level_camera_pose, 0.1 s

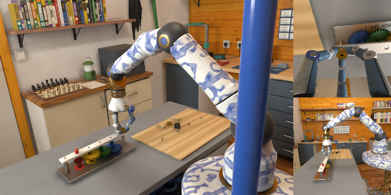R -138 482 990, -1 100 -1, -99 -1 -15, 21, tips 0 -19 146, 16 9 146, -16 9 146. Base. Camera 573, -2 33 94, 100 7 0
R466620498499600499401499485021t500500500i500500500m500500500 B500500500

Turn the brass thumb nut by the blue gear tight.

R466620498499600500405499532007t500509496i489494495m510493495
